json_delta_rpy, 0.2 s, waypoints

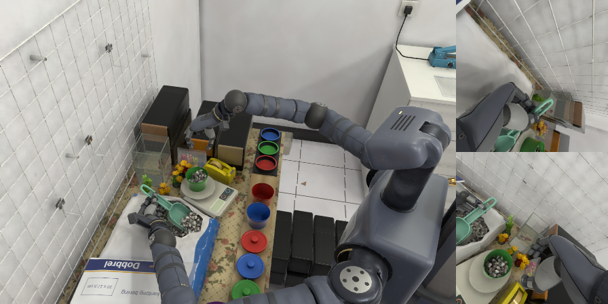R 678 -113 188, 4 4 -100, 93 37 5, 44, tips 15 18 124, 24 76 125, 6 76 125, -10 40 66, -22 39 60. L 708 121 127, 40 -92 4, -69 -27 68, 0, tips 16 -38 124, 19 -53 125, 4 -51 125, -12 -47 120, -27 -48 108. Base. Camera 125 691 1044, 36 -65 -67, -86 -50 3

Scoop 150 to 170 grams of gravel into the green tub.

{"right": {"position": {"x": 0.2, "y": 0.5, "z": 0.0}, "rotation": {"roll": -0.5, "pitch": 0.1, "yaw": 0.4}, "grip": 0.46, "thumb": {"thumb_x": 0.1, "thumb_y": -0.3, "thumb_z": 0.0}, "index": {"index_x": 0.0, "index_y": -0.8, "index_z": 0.4}, "middle": {"middle_x": -0.1, "middle_y": 0.3, "middle_z": 0.6}, "ring": {"ring_x": 0.0, "ring_y": 0.0, "ring_z": 0.1}, "little": {"little_x": 0.2, "little_y": 0.0, "little_z": 0.1}}, "left": {"position": {"x": -8.9, "y": 26.1, "z": -17.9}, "rotation": {"roll": -1.2, "pitch": 6.0, "yaw": 7.7}, "thumb": {"thumb_x": -1.2, "thumb_y": -29.4, "thumb_z": -14.8}, "index": {"index_x": 1.0, "index_y": 18.3, "index_z": -8.4}, "middle": {"middle_x": -0.3, "middle_y": 6.6, "middle_z": -3.0}, "ring": {"ring_x": 1.2, "ring_y": 4.9, "ring_z": -2.6}, "little": {"little_x": -0.1, "little_y": 0.0, "little_z": 0.0}}, "base": {"forward": -0.1, "left": 0.0, "turn_left": 0.0}}
